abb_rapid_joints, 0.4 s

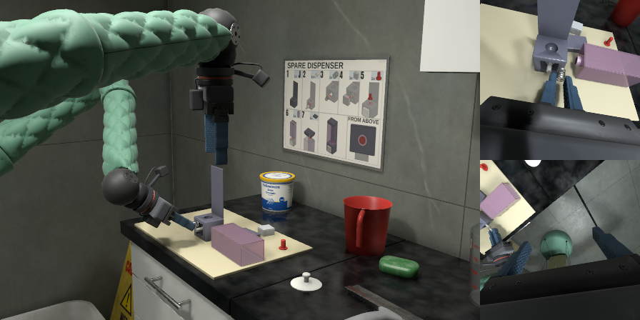R joints 136 44 -111 100 -57 97 -128, 705 -228 310, 0 0 -100, 0 -100 0, 110. L joints 128 28 -125 133 -125 84 125, 683 92 63, 78 24 -58, 30 -95 0, 14. Torso joints 476. Base. Camera 569 -1074 465, 21 96 -20, 98 -21 0
T_ROB_R: MoveAbsJ [136.0,44.3,-111.1,100.2,-56.9,96.9,-128.1], vmax, fine, tool0;
T_ROB_R: g_MoveTo 110.0;
T_ROB_L: MoveAbsJ [128.0,28.4,-125.0,132.6,-124.8,83.9,125.1], vmax, fine, tool0;
T_ROB_L: g_MoveTo 14.2;
Set_torso [476.1];
Set_base [0.0,0.0,0.0];

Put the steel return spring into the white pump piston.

T_ROB_R: MoveAbsJ [136.0,44.3,-111.1,100.3,-56.9,96.9,-128.0], vmax, fine, tool0;
T_ROB_L: MoveAbsJ [125.9,26.3,-128.4,134.8,-130.2,90.6,133.3], vmax, fine, tool0;
T_ROB_L: g_MoveTo 9.7;
